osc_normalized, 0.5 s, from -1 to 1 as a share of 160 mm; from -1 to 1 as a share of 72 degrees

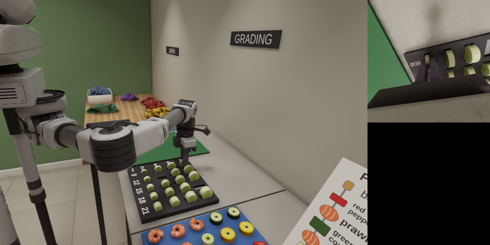R 698 -67 30, 0 0 -100, 0 -100 0, 7. Base. Camera 408 -770 492, 35 87 -36, 93 -36 3

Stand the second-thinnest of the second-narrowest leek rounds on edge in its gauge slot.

[0.000, 0.001, 0.023, 0.000, 0.000, 0.000, 0.65, 0.000, 0.000, 0.000]
